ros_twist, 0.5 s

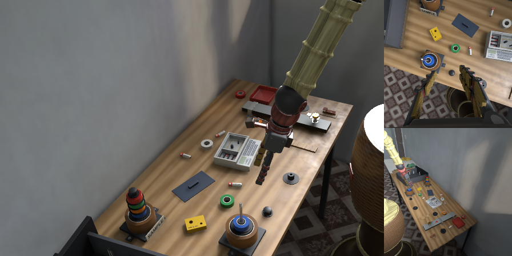R 506 164 219, 28 -1 -96, -7 -100 -1, 66. Base. Camera 489 1043 1082, 19 -77 -61, -98 -15 -11

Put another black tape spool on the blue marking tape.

twist: {linear: {x: -0.120, y: -0.190, z: -0.046}, angular: {x: -0.01, y: -0.01, z: -0.35}}
gripper: {position: 0.044}
cmd_vel: {linear: {x: 0.000, y: 0.000}, angular: {z: 0.000}}
